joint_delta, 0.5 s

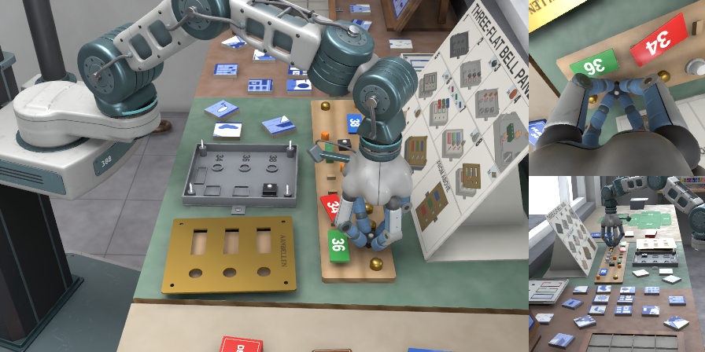R joints -6 17 46 65 0 68 -56, 710 -79 33, 0 0 -100, 71 71 0, 19, tips 0 -19 157, 19 0 157, 0 18 157, -18 0 158. Torso joints 501. Base. Camera 851 -860 725, -31 74 -59, 93 36 -3

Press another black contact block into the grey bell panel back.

R450563334704499460555485t500509496i484500491m500484492r517500491 B500500500
